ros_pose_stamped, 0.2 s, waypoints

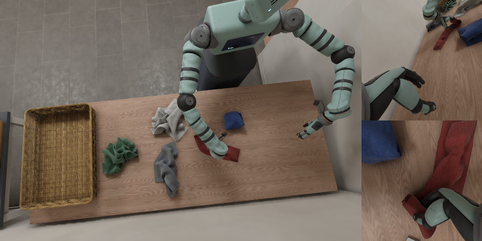R 504 -269 34, -82 -34 -46, 42 18 -89, 8, tips 14 31 103, 18 50 104, 3 51 104. L 608 226 151, 0 0 -100, -64 77 0, 46, tips 13 -10 105, 18 -69 106, 3 -69 106. Base. Camera 620 -420 1186, -19 3 -98, 22 98 -1
right_pose: {position: {x: 0.5037, y: -0.2688, z: 0.0341}, orientation: {x: -0.472, y: -0.711, z: 0.433, w: 0.290}}
right_gripper: {position: 0.0075}
right_thumb: {thumb_x: 0.0136, thumb_y: 0.0306, thumb_z: 0.1028}
right_index: {index_x: 0.0176, index_y: 0.0501, index_z: 0.1043}
right_middle: {middle_x: 0.0034, middle_y: 0.0513, middle_z: 0.1041}
left_pose: {position: {x: 0.6083, y: 0.2263, z: 0.1506}, orientation: {x: -0.341, y: 0.940, z: 0.000, w: 0.000}}
left_gripper: {position: 0.0456}
left_thumb: {thumb_x: 0.0128, thumb_y: -0.0104, thumb_z: 0.1047}
left_index: {index_x: 0.0179, index_y: -0.0685, index_z: 0.1056}
left_middle: {middle_x: 0.0034, middle_y: -0.0687, middle_z: 0.1055}
base: {forward: 0.0000, left: 0.0000, turn_left: 0.000}

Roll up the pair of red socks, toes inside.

right_pose: {position: {x: 0.5039, y: -0.2689, z: 0.0340}, orientation: {x: -0.473, y: -0.711, z: 0.432, w: 0.289}}
right_gripper: {position: 0.0000}
right_thumb: {thumb_x: 0.0136, thumb_y: 0.0366, thumb_z: 0.1018}
right_index: {index_x: 0.0174, index_y: 0.0458, index_z: 0.1029}
right_middle: {middle_x: 0.0034, middle_y: 0.0501, middle_z: 0.1037}
left_pose: {position: {x: 0.6086, y: 0.2263, z: 0.1503}, orientation: {x: -0.341, y: 0.940, z: 0.000, w: 0.000}}
left_gripper: {position: 0.0458}
left_thumb: {thumb_x: 0.0126, thumb_y: -0.0100, thumb_z: 0.1042}
left_index: {index_x: 0.0178, index_y: -0.0687, index_z: 0.1056}
left_middle: {middle_x: 0.0034, middle_y: -0.0688, middle_z: 0.1055}
